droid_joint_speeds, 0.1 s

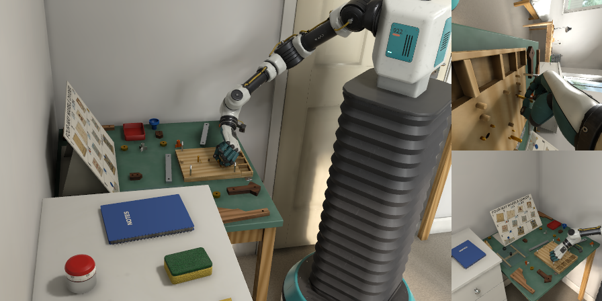R joints -16 51 84 110 -36 -135, 382 -447 34, 68 -17 -71, 24 97 0, 0, tips 18 37 106, 19 53 108, 6 43 68, -10 41 61, -21 40 55. Torso joints 452. Base. Camera 1648 499 978, -71 -51 -49, -61 79 6

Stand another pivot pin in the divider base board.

[-0.01, 0.01, -0.01, 0.03, 0.00, -0.02, 1.00, 0.000, 0.000, 0.000, 0.000, 0.000, 0.000, 0.000, 0.000, 0.000, 0.000, 0.000, 0.000, 0.000, 0.000, 0.000, 0.000, 0.000, 0.000, 0.00]
